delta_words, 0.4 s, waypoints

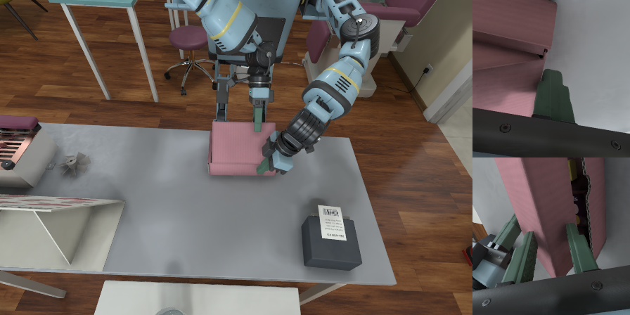R 88 561 542, 1 82 -57, -1 57 82, 35. L 101 620 419, -41 91 0, 0 0 -100, 0. Base. Camera 693, 3 80 60, 100 -4 0

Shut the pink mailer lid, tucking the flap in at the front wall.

R right 1 down 15 away 6 tipnear 2 close 3 L left 1 down 1 tipaway 0 open 1 B500500500
